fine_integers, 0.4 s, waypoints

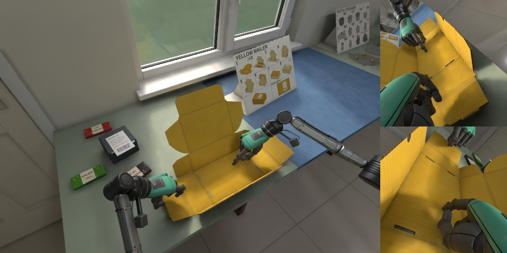R 592 -102 4, 3 11 -99, 21 97 11, 0, tips 33 78 94, 29 109 122, 5 40 64, -10 38 59, -22 38 55. L 568 251 29, 1 -10 -99, 0 99 -10, 24, tips 16 -19 106, 17 -73 108, 6 -43 74, -10 -40 66, -22 -39 60. Base. Camera 265 330 679, 63 -33 -70, -48 -88 -2
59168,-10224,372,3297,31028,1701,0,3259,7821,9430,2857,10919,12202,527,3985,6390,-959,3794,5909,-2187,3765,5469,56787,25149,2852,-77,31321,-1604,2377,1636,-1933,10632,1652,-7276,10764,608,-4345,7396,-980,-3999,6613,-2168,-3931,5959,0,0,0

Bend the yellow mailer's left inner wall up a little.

59035,-10531,-1221,3300,31128,749,0,3252,7908,9374,2658,9267,12601,525,3986,6381,-966,3799,5902,-2173,3766,5459,56980,22611,5371,-67,31358,-1638,1804,1727,-2459,10462,1701,-7234,10736,627,-4266,7350,-970,-4012,6561,-2121,-3918,5886,1,-4,0
